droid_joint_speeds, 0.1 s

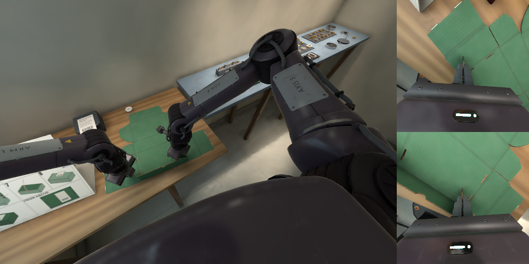R joints 95 23 -126 105 -49 -14 -53, 446 -72 66, 19 8 -98, 65 -75 7, 2. L joints 94 31 -126 107 -58 -17 31, 440 158 62, 17 8 -98, 74 -67 7, 2. Torso joints 795. Base. Camera 121 -29 695, 52 -23 -82, -41 -91 0

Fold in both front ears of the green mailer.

[-0.09, 0.12, 0.08, 0.08, 0.07, 0.10, -1.47, 1.00, 0.02, -0.14, -0.02, -0.09, 0.23, 0.04, -1.90, 1.00, 0.003, 0.000, 0.000, 0.00]
